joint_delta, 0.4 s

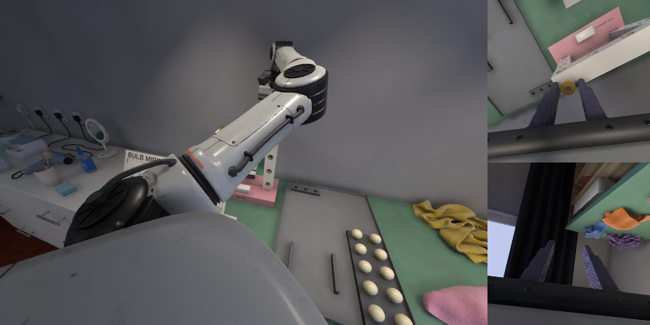R joints 103 56 -113 133 -151 93 -72, 527 -310 234, 78 -38 -50, 44 90 0, 56. L joints 110 12 87 52 74 101 143, 469 584 307, 0 0 -100, -48 88 0, 37. Torso joints 398. Base. Head 65 33. Camera 108 81 567, 35 76 -55, 91 -42 0

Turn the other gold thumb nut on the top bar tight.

R500500500500500500500500 L500501500500500500499463 B500500500 E499500
